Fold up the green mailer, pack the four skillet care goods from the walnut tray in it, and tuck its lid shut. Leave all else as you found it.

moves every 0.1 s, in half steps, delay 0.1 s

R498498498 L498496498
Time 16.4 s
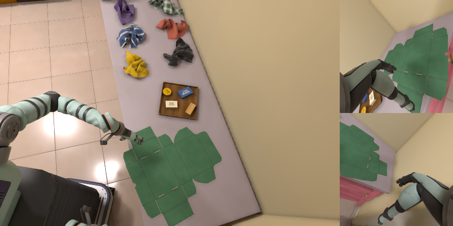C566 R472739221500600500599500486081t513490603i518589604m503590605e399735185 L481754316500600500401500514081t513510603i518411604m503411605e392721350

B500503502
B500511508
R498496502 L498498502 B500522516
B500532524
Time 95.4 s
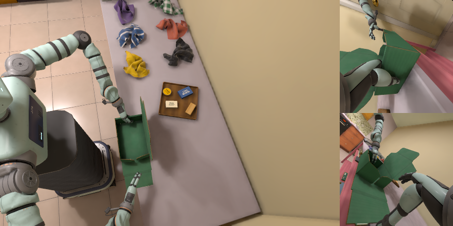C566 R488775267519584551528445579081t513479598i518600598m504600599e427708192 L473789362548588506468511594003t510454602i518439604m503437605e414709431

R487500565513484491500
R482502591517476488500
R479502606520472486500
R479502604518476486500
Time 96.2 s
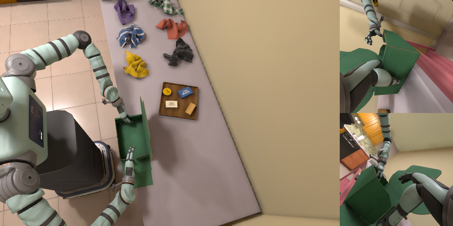C566 R482777302513570571500429570081t513479598i518600598m504600599e437728205 L473789362548588506468511594003t510454602i518439604m503437605e414709431

R487500549
R487500549
R489500543
R493500527
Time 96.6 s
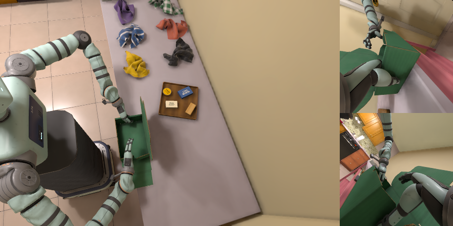C566 R479777313513570571500429570081t512479598i518600598m504600599e440732210 L473789362548588506468511594003t510454602i518439604m503437605e414709431

R498498504
R505498472
R513498449
R518498448
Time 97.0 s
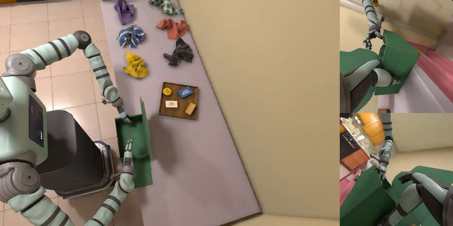C566 R480778311513570570500429570081t512479598i518600598m504600599e440732210 L473789362548588506468511594003t510454602i518439604m503437605e414709431

R520498460
R528498481
R536496500
R537496512
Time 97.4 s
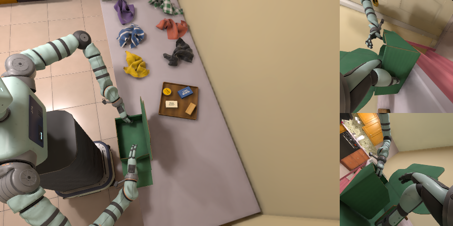C566 R486778304513570571500429570081t512479598i518600598m504600599e440729208 L473789362548588506468511594003t510454602i518439604m503437605e414709431

R532498517
R515498528 Lt508472482m500511496
R498496536
R490496541
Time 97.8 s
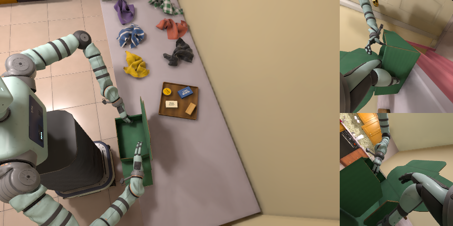C566 R491778309513570571500429570081t512479598i518600598m504600599e444730213 L473789362548588506468511594003t510454602i518439604m503437605e414709431

R488496541
R491496525
R496496504
R491492475
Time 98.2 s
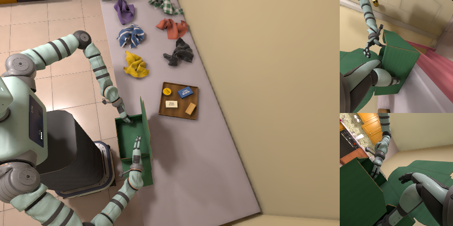C566 R490778315513570570500429570081t512479598i518600598m504600599e446732217 L473789362548588506468511594003t510454602i518440604m503437604e414709431

R486486446
R480480421
R478478405500502500500
R485484398494508503500
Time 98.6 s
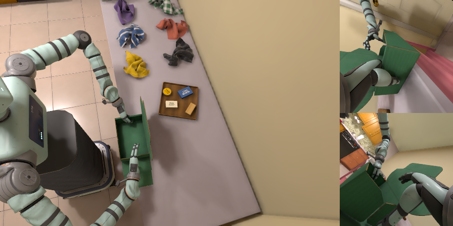C566 R487775302514570570500429570081t512479598i518600598m504600599e441728209 L473789362548588506468511594003t510454602i518440604m503437604e414709431

R495492397487516509500
R505498398482524514500
R508502402480528514500
R509502418483524512500
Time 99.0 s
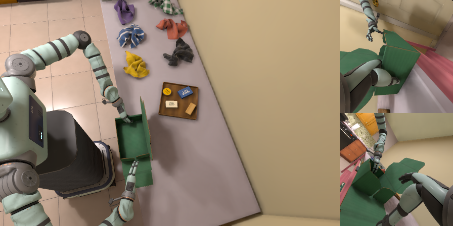C566 R487774278518578560516438576081t512479598i518600598m504600599e432716196 L473789362548588506468511594003t510454602i518440604m503437604e414709431

R506502440487518511500
R504502466491510505500
hold
hold
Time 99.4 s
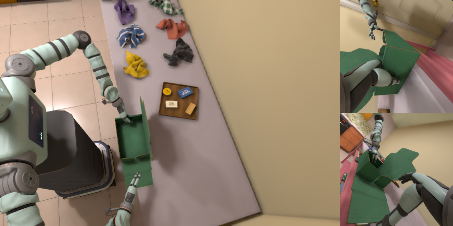C566 R488775266519584551529445579081t512479598i518600598m504600599e427708192 L473789362548588506468511594003t510454602i518440604m503437604e414709431

hold
R492522501500502500500 L498504502
R486550501500504500500 L498508502
R482560500500504502500 L498510502
R483556504500504502500 L500514502
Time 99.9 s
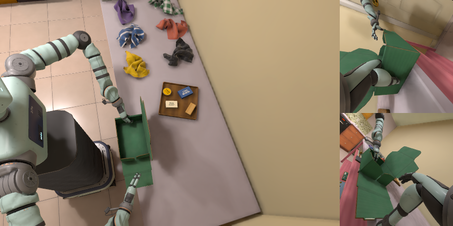C566 R487781266520584551530445578081t512479598i518600598m504600599e427713193 L473789362548588506468511594003t509454602i518440604m503437604e414709431

R486540515500504500500
R487522525 Lt509471481i499518495m501509498
R490504535
R491494543
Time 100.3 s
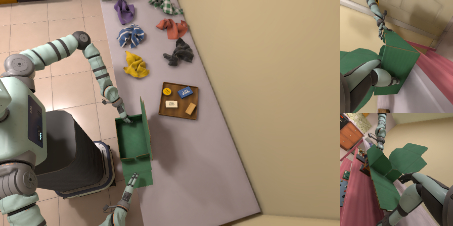C566 R484791269520584551532445577081t512479598i518600598m504600599e425721194 L473789362548588505468512594003t509454602i518440604m503437604e414709431

R494482536498498500500
R497466526498496502500
R501442530496494502500t505500500
R502424538494490503500 L498514498
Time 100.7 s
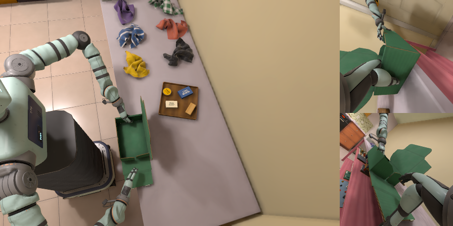C566 R482787275519585549531447579081t508479597i518600598m504600599e427719195 L473789362548588506468512594003t509455602i517440604m504437604e413709431

R503422551485486506500t506500500
R504426561479482508500t504501500
R501436568475482509500
R496446574471484509500
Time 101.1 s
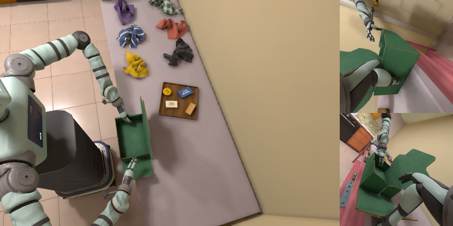C566 R482772285511590541524457587081t515479597i518600598m504600599e438702198 L473789362548588505468512594003t508455602i517440604m504437604e414709431

R491454584469484507500t501500500
R488462599467484507500
R488474595467486505500t500500501
R488484577474490501500t499500501
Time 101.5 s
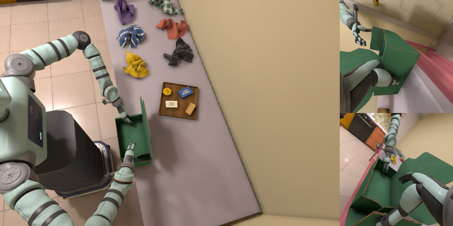C566 R480763303502598521515479597081t517479597i518600598m504600599e457678220 L473789362547588506468512594003t508455602i517440604m504437604e414709431

R491492549484494500500t498500501
R496496520492498501500t496501500
R499496488500502500500
R498498458506506499500t497501500
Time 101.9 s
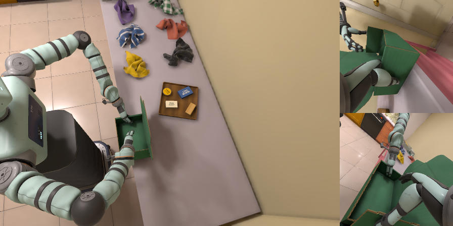C566 R478761314500600507510493599081t514478598i518600598m504600599e463666240 L473789362548588505468512594003t509454602i517440604m504437605e414709431

R498500427508512499500 L498510498
R500500400510518497500 L498506500
R498502381515522495500 L498506500
R497502373517524496500 L498506500
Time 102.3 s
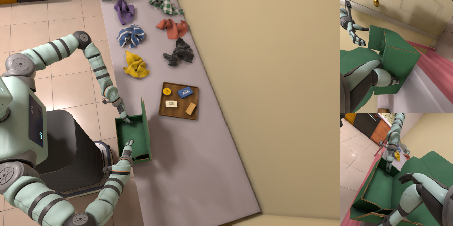C566 R479762299503599513519487597081t511479597i518600598m504600599e456670222 L473789362547588505468512594003t509454602i517440604m504437605e414709431

R497504375514524497500t501500500e390554382
R500506385512522497500e395550411
R503510394513520495500t501500500e412534440
R506520402517516494500t501500500
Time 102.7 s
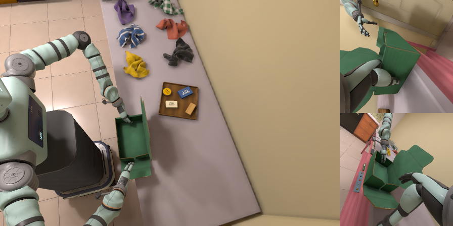C566 R479763272509597523535475590081t512479598i518600598m504600599e433681196 L473789362548588505468511594003t509454602i517440604m504437605e414709431

R511526413519512492500
R516534427517510490500
R514542447515508492500
R510550467511506493500
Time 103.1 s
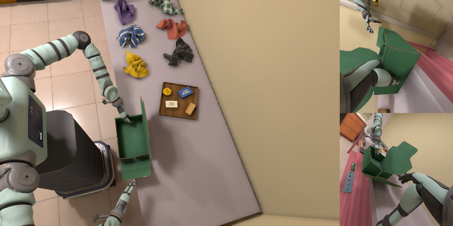C566 R481768253517592535542461582081t513479598i518600598m504600599e423686190 L473789362548588505468512594003t509454602i517440604m504437605e414709431

R504560484507504495500
R502560496504502496500
R502556500504500498500
R500536502
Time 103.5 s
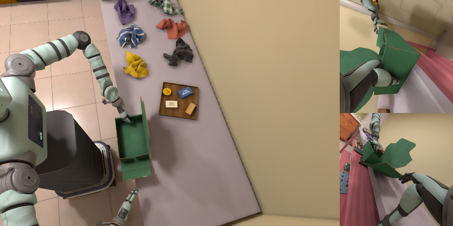C566 R483781248521589541543454578081t513479598i518600598m504600599e425697190 L473789362548588505468512594003t509454602i517440604m504437605e414709431

R498512502
hold
hold
hold
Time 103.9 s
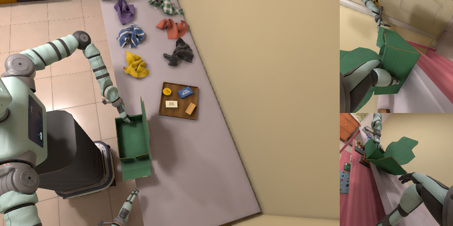C566 R483786248522588542542453578081t513479598i518600598m504600599e426701191 L473789362548588505468512594003t509454602i517440604m504437605e414709431

hold
R500496502
R502496502
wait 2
R489508507500502498500t500501501i500499501m500498501
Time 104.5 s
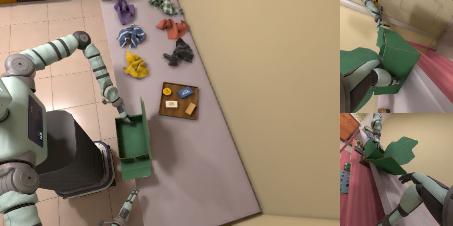C566 R484786248521588541543453578081t513479598i518600598m504600599e427701191 L473789362548588505468512594003t509454602i517440604m504437605e414709431

R482516516t500505503i500495503m500495503
R488502541509494495500i500495503
R495480564517486492500i500495503m500495503
R500458574519478490500i500496503m500495503
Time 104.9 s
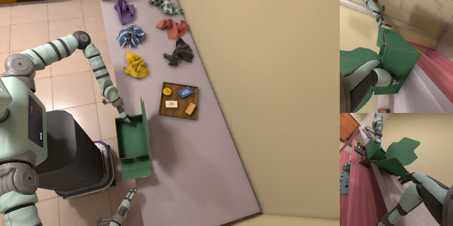C566 R482788253523587544541450577081t512483600i518596600m504596602e426704191 L473789362548588505468512594003t509454602i517440604m504437605e414709431

R504442579521474490500i500495503m500495503
R503440585521474494500t500502501i500493503m500495502
R501444589519474496500t500505503i500493503m500495501
R500456593517472496500m500495500
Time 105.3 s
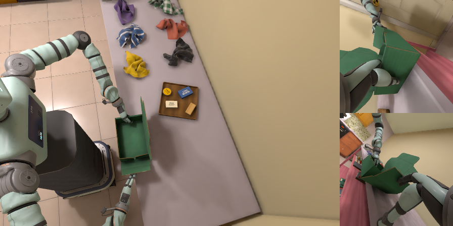C566 R482777271519577561524437574081t513485601i518590604m504590605e431707194 L473789362548588505468512594003t509454602i517440604m504437605e414709431

R500470597514468497500t500506502i500496500m500495500e554524542
R500484593508470499500t500506502i500497500m500495500e559522550
R501496585504474498500i500499499m500495500
R502504579498484500500t500502501i500502499m500495500
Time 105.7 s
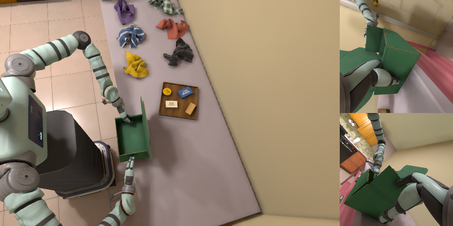C566 R482770291505570571506429570078t513491604i518581607m504584605e442711203 L473789362548588505468512594003t509454602i517440604m504437605e414709431

R503508571488492501500t500506500i500503498m500495500
R503512545476496499500t500505500i500504498m500495500
R504516523468496499500t500504500i500508498m500495500
R505518511464496496500t500504500m500495500
